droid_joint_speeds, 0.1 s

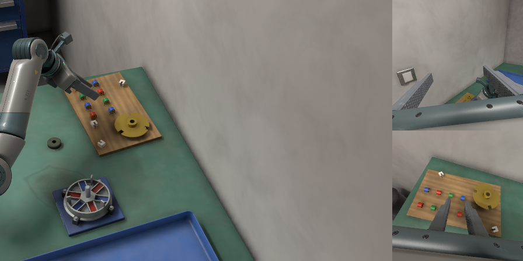R joints 25 33 -29 118 17 -90 -138, 656 -273 109, 64 -5 -77, -8 -100 0, 36. L joints 37 13 -17 138 -129 74 10, 560 -11 463, 55 -83 -7, -83 -55 6, 128. Torso joints 815. Camera 18 -1344 1222, 51 49 -71, 77 -63 12

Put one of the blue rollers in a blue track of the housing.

[-0.06, -0.13, -0.03, -0.19, -0.10, 0.11, 0.09, 0.72, 0.00, 0.00, 0.00, 0.00, -0.01, 0.00, 0.00, 0.00, 0.002]
